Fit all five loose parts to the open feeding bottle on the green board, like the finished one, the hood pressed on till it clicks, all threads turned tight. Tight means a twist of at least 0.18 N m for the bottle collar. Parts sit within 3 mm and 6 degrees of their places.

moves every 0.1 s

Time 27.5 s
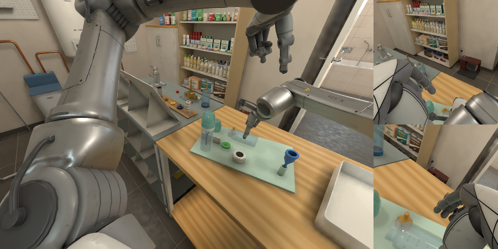C535 R567606380482598511552500585089t510499634i525604636m506604635r489605631e600545273 L553525345542591506515499401050t511495634i516404635m507453580r489457571e455499348

R500518498t502511500i500491500m500490500r500490500
R500520498t502510500i500490500m500489500r500490500
R500519498t502509500i500489500m500489500r500489500
R500517498t502509500i500489500m500489500r500489500
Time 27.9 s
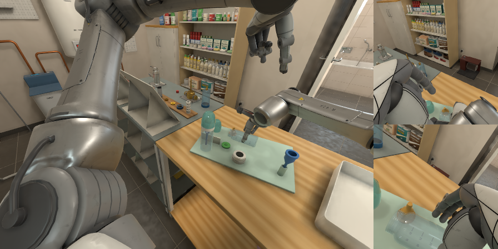C535 R567614379482598511553500585064t512511634i525592636m506591635r489592631e599550274 L553525345542591506515499401050t511495634i516404635m507453580r489457571e455499347

R500511498t502510500i500489500m500489500r500489500
R500505498t501509500i500490500m500490500r500494500
Rt500498500i500499500m500499500r500499500
Rt500504499i500498499m500500499r500499500
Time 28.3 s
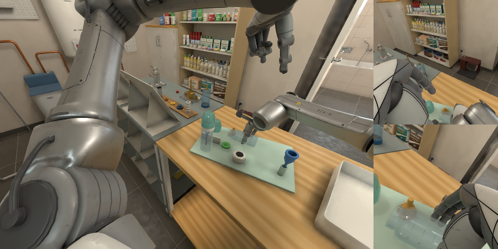C535 R567617380482598511553500585051t513516634i525583636m507584636r489584631e599551274 L553525345542591506515499401050t511495634i516404635m507453580r489457571e455499348

Rt500511499i500496499m500498499
Rt501515498i499493499m500497499
Rt501513498m500496499r500498500
Rt501514498i499491499m500494499
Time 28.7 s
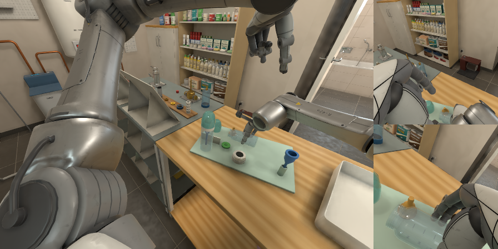C535 R567618379482598511553500585050t513518634i525584635m507585635r489584632e599551274 L553525345542591506515499401050t511495634i516404635m507453580r489457571e455499348

Rt501514498
R503496496t501513498
R509491492t501514498
R518489488500499500500t501514498
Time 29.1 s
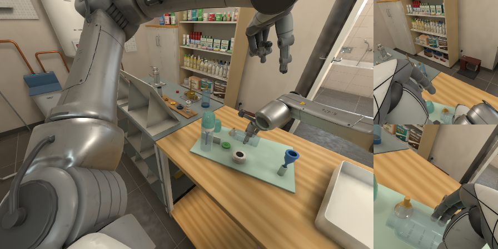C536 R569616378482598511553500585050t513518634i525583635m507584635r489584632e601550272 L553525345542591506515499401050t511495634i516404635m507453580r489457571e455499347

R526493483500498500500t501514498
R532497480500498500500t501514498
R534498479500498500500t501514498
R531499481500498500500t501514498
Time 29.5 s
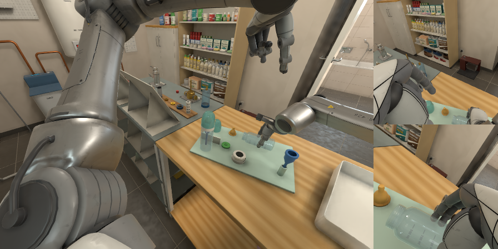C535 R581615371482598511550499586050t513518634i525583635m507584635r489584632e612549264 L553525345542591506515499401050t511495634i516404635m507453580r489457571e454499348

R527502483500498500500t500514498
R520505487t500514498
R513506491t500514498
R507505494t500514498r500497499
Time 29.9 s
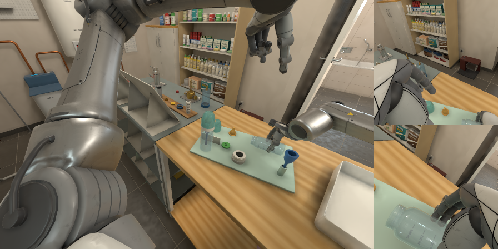C535 R590617365482598511549499587050t513518634i525583635m507584635r489584632e618551258 L553525346542591506515499401050t511495634i516404635m507453580r489457571e454499348

Rt500514498
R500500498t500514498
Rt500514498r500498500
Rt500514498
Rt500507500i500496500m500497500r500499500
Rt500499500i500499500m500499500r500499500
R500499499499500499500i500501500m500501500r500501500
R500499499498500498500
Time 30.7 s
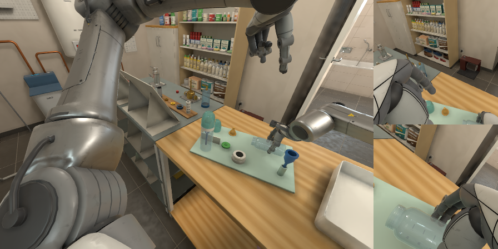C535 R591618365483598510549500587053t513515634i525584635m507584635r489584631e618551258 L553525346542591506515499401050t511495634i516404635m507453580r489457571e454499348

R499499499497500496500t500500499i500501500m500502500r500502500
R498499499497500493500t500499500i500501500r500502500
R497499500495500490500t499495500i500505500m500505500r500505500
R495499501493500487500t499492500i500510500m500508500r500508500
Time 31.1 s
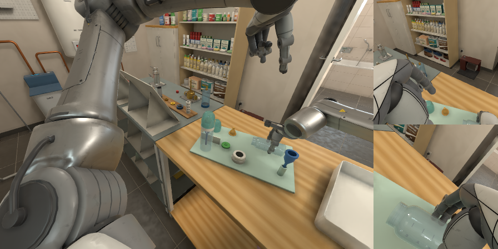C535 R590618365492600505549500587056t513514634i525586635m507587635r489587631e614548261 L553525345542591506515499401050t511495634i516404635m507453580r489457571e454499348

R495500501492500485500i500508500r500508500
R495499502491500484500
R495499502491500484500
R495499501491500484500
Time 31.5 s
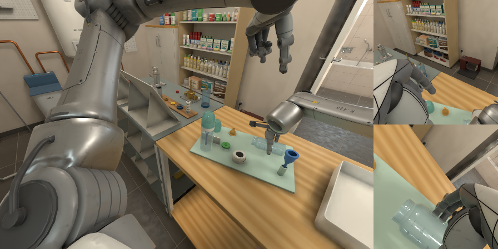C535 R589618366514599492549500587070t512508633i525594635m507594635r489595631e603543270 L553525345542591506515499401050t511495634i516404635m507453580r489457571e454499348

R495500501492501484500
R495500501492501484500
R495500501491500484500
R496500501491500485500
